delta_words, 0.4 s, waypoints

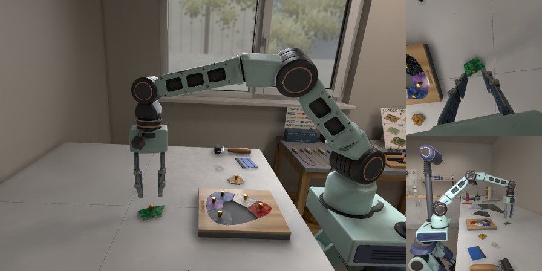R -134 372 632, 0 100 -1, -99 0 -16, 42. Base. Camera 450, 1 31 95, 100 -4 0

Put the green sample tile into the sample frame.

R down 44 tipaway 0 B500500500
